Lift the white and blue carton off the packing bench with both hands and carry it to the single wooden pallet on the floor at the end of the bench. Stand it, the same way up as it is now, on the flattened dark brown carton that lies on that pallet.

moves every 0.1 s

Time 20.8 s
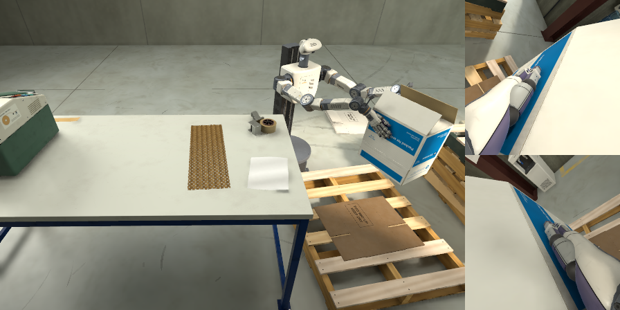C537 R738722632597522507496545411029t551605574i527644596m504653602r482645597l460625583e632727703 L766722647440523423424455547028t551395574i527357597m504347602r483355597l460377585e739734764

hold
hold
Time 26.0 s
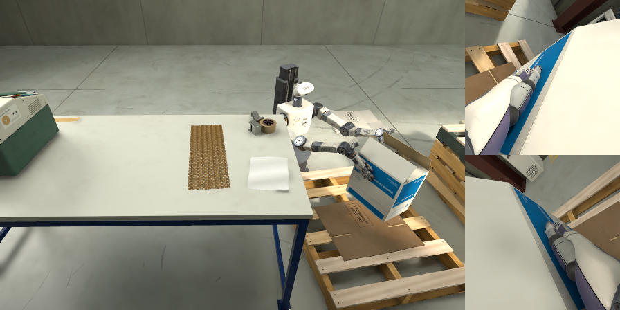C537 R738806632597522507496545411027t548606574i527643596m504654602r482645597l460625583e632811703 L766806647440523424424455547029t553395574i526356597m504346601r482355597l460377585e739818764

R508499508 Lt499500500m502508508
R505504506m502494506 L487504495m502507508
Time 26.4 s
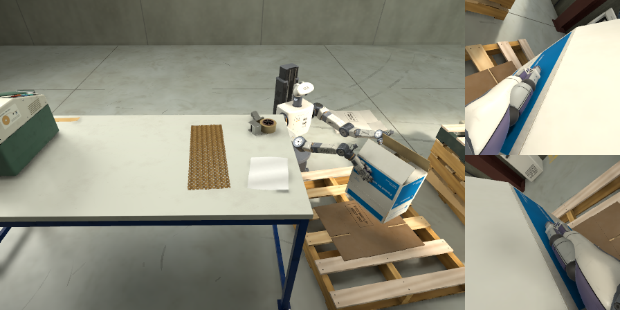C537 R736810631597522507496545411028t549606574i527643596m504654602r482645598l460625583e631813703 L764810646440523423424455547028t550394574i527357597m504346602r482355597l460377585e738819763

R496527498i499497504 L478527487498503501500
R497535498499496498500t501499500m502493507 L478536488t501501500
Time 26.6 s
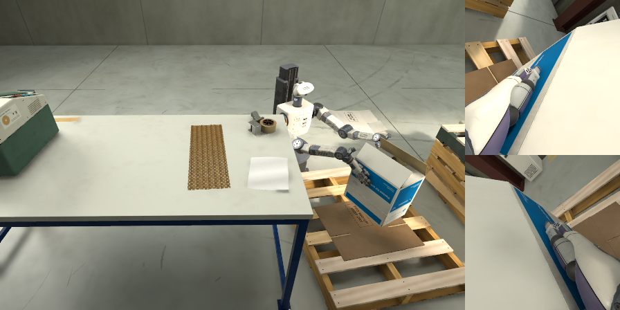C537 R733816629597522507497545411028t549606574i527643596m504654602r482645597l460625583e629817702 L761816644440523423423456547028t550394574i526357597m504346602r482355597l460377585e737823763

R498541499t502499500 L480541490497503501500
R500544501499495498500i500497504r501496504 L482544491r501504504
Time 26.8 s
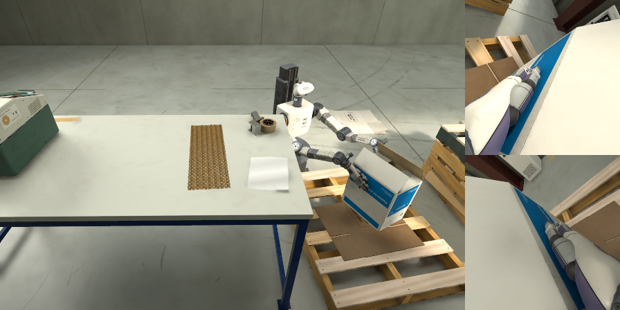C537 R731826627597522508497544410028t549606574i527643596m504653602r482645598l460625583e626822701 L759826642441522423423457547028t550395574i527357597m504346602r482355597l460377585e735829763

R502544503t503499501i500497504 L484545492t502501501
R503545504 L485546493498503502500r501505504
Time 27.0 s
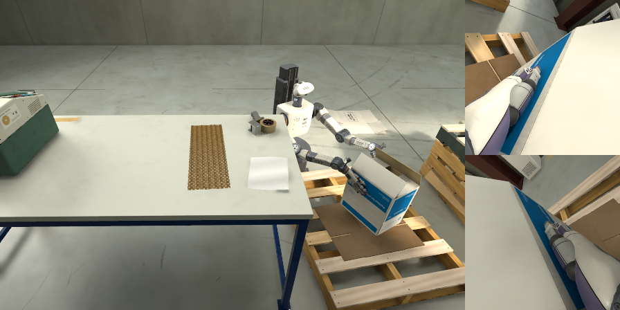C537 R730836626597522509498543410028t551605574i527643596m504653602r482645598l460625583e625827702 L758836641441522423423457547028t551395574i527357597m505346602r483355597l460377585e733834764

R505545505i499497504 L486545495t500500501m501508508
R506541506t501499500 L488542496
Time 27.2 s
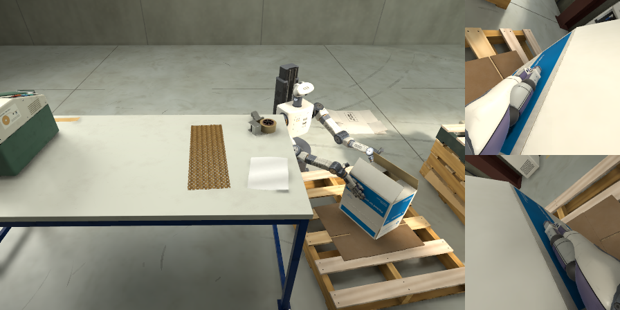C537 R729846625597522509498543410028t552605575i527644597m504653602r482645598l460625583e625831703 L757846641441521422423457547028t551395575i527357597m504346602r483356597l460377585e732839764

R507536507500497498500t501499500 L489536496r501506506
R507527508t502499500 L489527496t499500500r501505505
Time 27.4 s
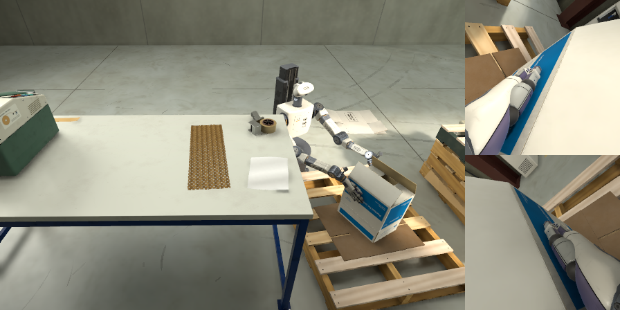C537 R729853625597522508498543410028t551605574i527644597m505653602r483645598l460625583e626835704 L757853641441521422423457547028t551395575i527357597m504347602r482356597l460377585e730841764

R508519509 L490519497
R508514509t501499501 L490514498
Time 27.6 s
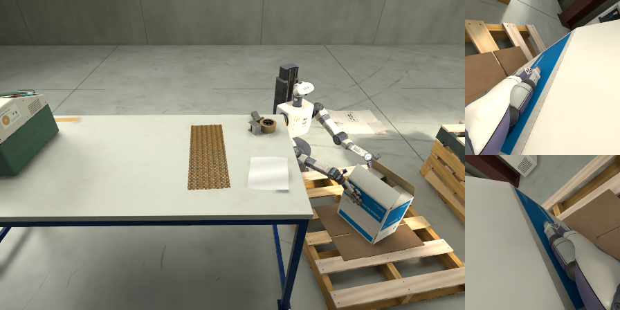C537 R729857625597522508498543410029t552605574i527644597m505653602r483644598l460625583e627836705 L757857641441521422423457547028t550395575i527357597m504347602r482356597l460377585e730841764

R508510508 L489511498
R508507508t499500500i499498503 L489509497t499499500
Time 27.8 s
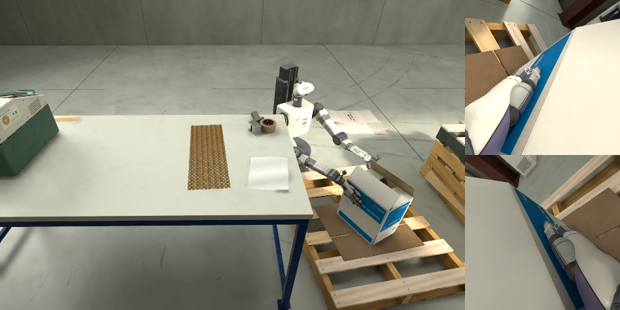C537 R729860625597522508498543410029t552605575i527643597m505653602r483644598l460625583e628837706 L757860641441521422423457547028t550395575i527357597m505347602r483356597l460377585e729842764

R508506509 L490506497
R508505509i499499502 L490505498t500500499i500504505m501507507r500504505
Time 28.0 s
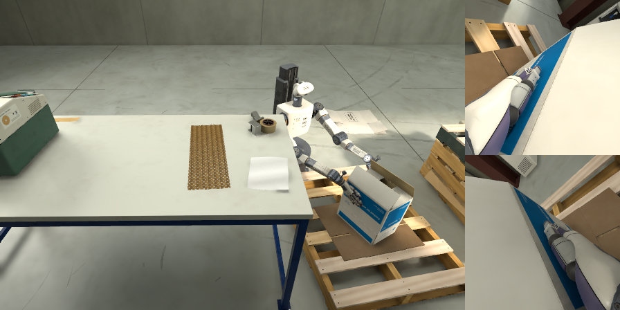C537 R729860625597522508498542409029t552605574i527644597m506653602r484644598l460625583e628837706 L757860640441521422422458547027t550394575i527357597m505347602r483356598l460377585e729841764

Ri499498503 Lt499500499i499504505
Rt500500501i499497503m499494506r498497503 Lt501501500r499504505
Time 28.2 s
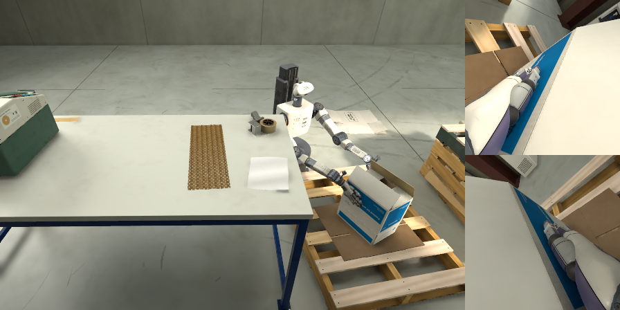C537 R729860625597522508498542409029t552605574i527644597m506653602r484644598l460625583e629837706 L757860641442521422422458547027t549394574i528357597m506347603r484356598l460377585e729842764

Ri499498502 Lt504502500i498503504r499504505
Ri499499501
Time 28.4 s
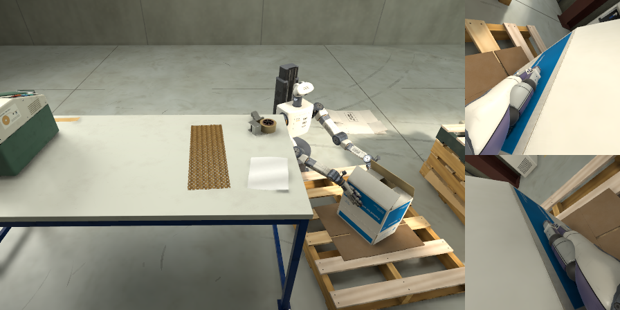C537 R729860625597522508498542409029t553605574i527644597m506653602r483644598l460625583e629837706 L757861641442521422422458547028t551395574i528357597m506347603r484356598l460377585e729842764

R505503506502498498500t498500500i499498501m499494506 L493503499500504503500t502501500m499506506r498503504
R501503501502500498500t497501500r498497504 L499503501500502503500t502501501
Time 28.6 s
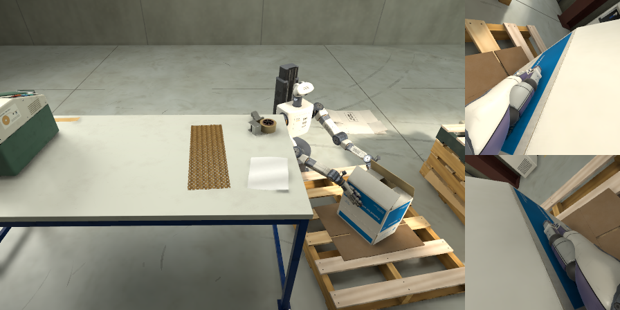C537 R729860625597522507497542409028t552605574i527643597m506652603r483644598l460625583e629837706 L758861641442521422422458546028t552396574i527357598m506348603r483356599l460377585e729842764

R494500494502503499500t496501500i499497502m498494506 L507502506500500503500t503501501i498503503r498502503
R486495486502507499500i499499501m498495506r498499502 L515500513500498502500t501500501m498505505r498502503
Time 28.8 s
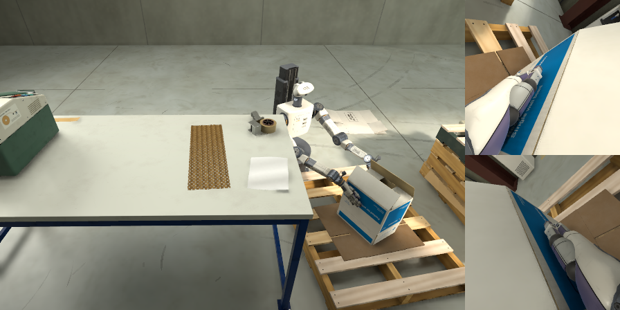C537 R727860623598521504494543410024t550605574i526641598m504648607r481642601l460625583e628837706 L760861642443521421422457545025t554396575i526361602m505352608r482358601l460377585e730843765

R479486478501510499500t504499500i500501500m498500500r500501498 L520492523499496502500t501499500i500498497m498501501r500499498
R475476474500512499500m500505495r501502497e487494493 L519487532499494501500t501500500i501496496m500495495r501496495
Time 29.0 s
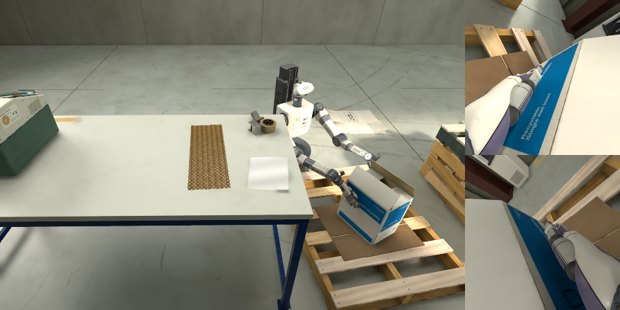C537 R723857617598521495487543411025t552605574i526642598m504648608r481642601l460625583e625836704 L764859648446520418420457542024t555396575i526362603m504353608r482358601l460377585e732848769

R477467476500512499500t505499500i501502499m501506494r502500499 L512483539500494500500i501495495m500494494r501497496e513535536
R480462480500511500500m501504496r501503496 L503480543500495500500t501500500e518532541
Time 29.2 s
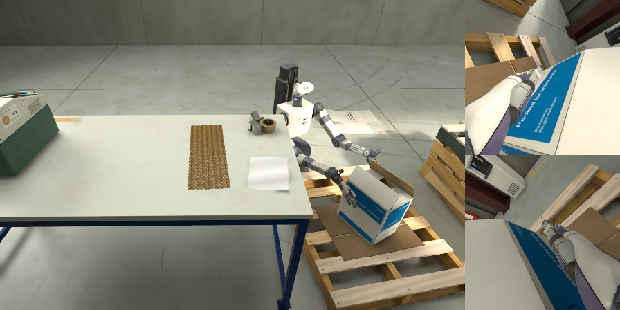C537 R718849612597520487479543412029t555604574i527644597m504653603r483641603l460625583e623834703 L766855656450521416418457538028t555396575i526359600m504348603r482355598l460377585e734856776

R486460485500509500500 L494479544500496501500i501497496m500498498e513529539
R489460487500507500500t501500500 L488479543500497501500e506525533
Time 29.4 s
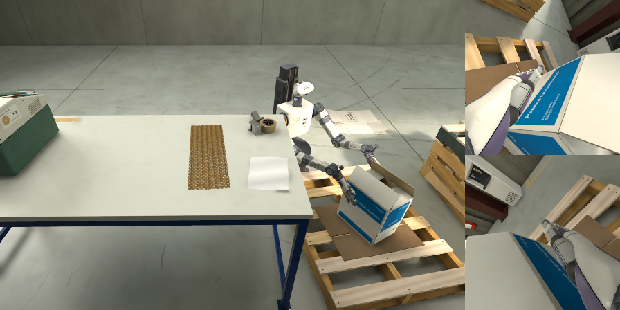C537 R715840608596521480473543414029t556604574i527644597m505653602r483641602l460625583e621831701 L765850666453520414417456535029t556396575i527358599m504347602r482356598l460377585e737862785

R493462491500505500500 L486480541499498500500t499500500
R494464493500504500500t499500500 L486481538499499500500i500497496
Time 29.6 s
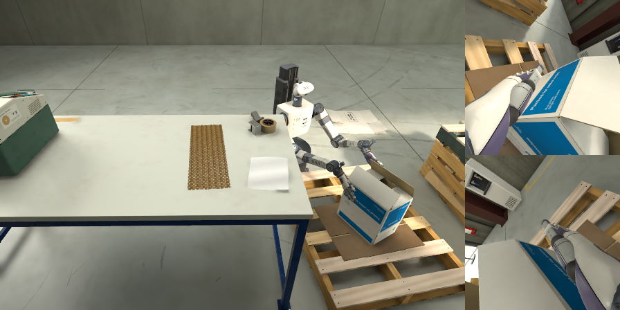C537 R713832606595521477470543415030t557604574i527644597m505653602r483642602l460625583e621827700 L762846675455520413416457533029t555396575i527358600m504347602r482356598l460377585e738867791

R496471495500503500500t497501500 L487484531i500497496
R497477496500503500500 L489487525500500500500
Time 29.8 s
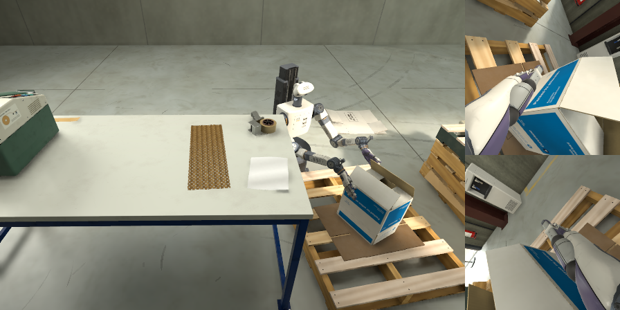C537 R712826605595521475468543416029t555604574i527644597m505653602r483642602l460625583e621823699 L759843681455520413416457533029t555396575i527358599m504347602r482356598l460377585e738870796

R499487498t499500500 L493493515
Rt501499500
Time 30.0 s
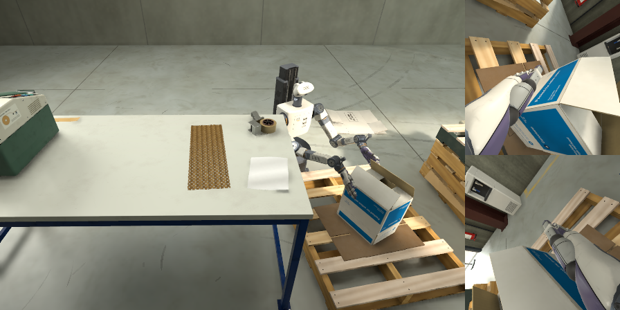C537 R712823605594521474467543416029t554604574i527644597m505653602r483642602l460625583e621821699 L758841684456520413416457533029t555396575i527358599m504347602r482356598l460377585e738871798

hold
Rt501500500
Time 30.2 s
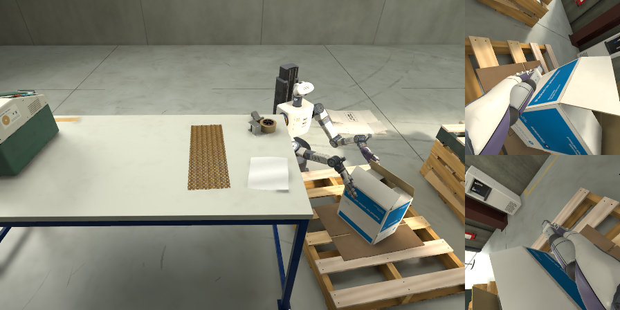C537 R712824605594521474467543416030t555604574i527644597m505653602r483642602l460625583e622821699 L758841684455520413416457533029t555396575i527358599m504347602r482356598l460377585e738871798

hold
hold
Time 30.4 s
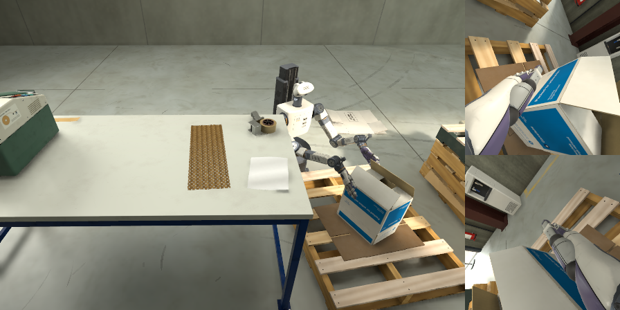C537 R712824605594521474467543416030t556604574i527644597m505653602r483642602l460625583e622821699 L758841684455520413416457533029t555396575i527358599m504347602r482356598l460377585e738871798

hold
hold
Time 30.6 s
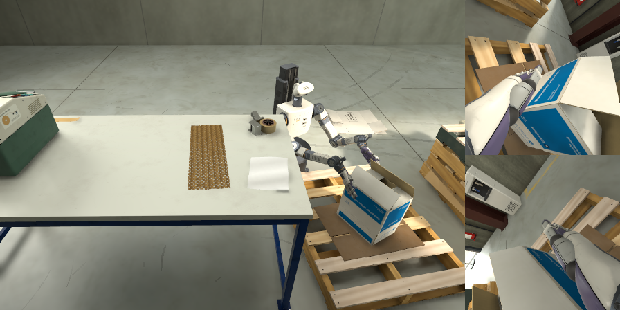C537 R712824605594521474467543416029t555604574i527644597m505653602r483642602l460625583e622821699 L758841684455520413416457533029t555396575i527358599m504347602r482356598l460377585e738871798

hold
hold
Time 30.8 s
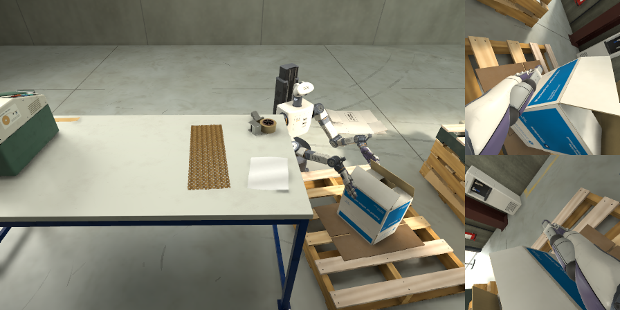C537 R712824605594521474467543416029t555604574i527644597m505653602r483642602l460625583e622821699 L758841684455520413416457533029t555396575i527358599m504347602r482356598l460377585e738871798

hold
hold
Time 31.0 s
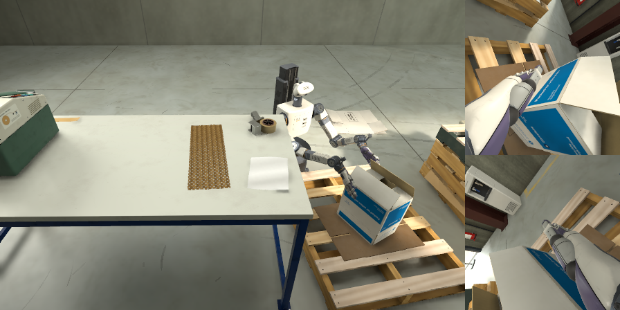C537 R712824605594521474467543416029t555604574i527644597m505653602r483642602l460625583e622821699 L758841684455520413416457533029t555396575i527358599m504347602r482356598l460377585e738871798

hold
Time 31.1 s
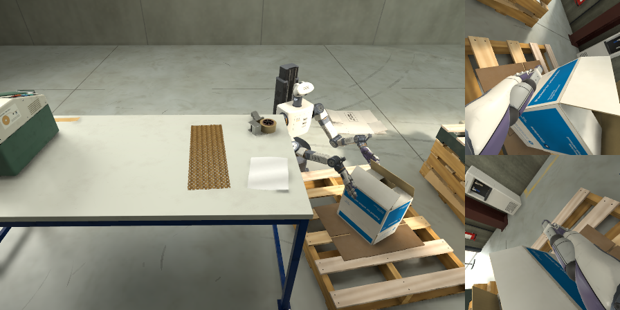C537 R712824605594521474467543416029t555604574i527644597m505653602r483642602l460625583e622821699 L758841684455520413416457533029t555396575i527358599m504347602r482356598l460377585e738871798

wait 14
Li500498498
Li500498497
hold
hold
Li500501500
Li500501501
done
